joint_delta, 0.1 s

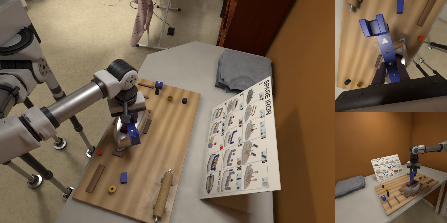R joints 70 102 -79 131 -74 90 117, 591 -13 147, 1 0 -100, -82 -58 0, 30. Torso joints 599. Base. Camera 786 -374 752, -10 59 -80, 96 27 7

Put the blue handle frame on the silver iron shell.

R487532495523519469714489 B500500500
